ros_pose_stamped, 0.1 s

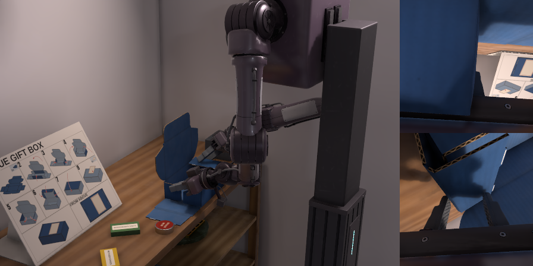R 414 -88 873, 63 40 -67, -10 89 44, 48. L 392 119 851, 90 12 -42, -13 99 0, 2. Base. Camera -599 1415 1642, 53 -77 -35, -82 -57 0
right_pose: {position: {x: 0.4143, y: -0.0883, z: 0.8734}, orientation: {x: 0.028, y: 0.913, z: 0.230, w: 0.336}}
right_gripper: {position: 0.0484}
left_pose: {position: {x: 0.3916, y: 0.1187, z: 0.8509}, orientation: {x: -0.056, y: 0.842, z: 0.036, w: 0.536}}
left_gripper: {position: 0.0020}
base: {forward: 0.0000, left: 0.0000, turn_left: 0.000}

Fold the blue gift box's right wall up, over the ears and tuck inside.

right_pose: {position: {x: 0.4148, y: -0.0843, z: 0.8694}, orientation: {x: 0.010, y: 0.922, z: 0.186, w: 0.341}}
right_gripper: {position: 0.0454}
left_pose: {position: {x: 0.3919, y: 0.1186, z: 0.8461}, orientation: {x: -0.052, y: 0.838, z: 0.037, w: 0.542}}
left_gripper: {position: 0.0000}
base: {forward: -0.0003, left: 0.0000, turn_left: 0.000}
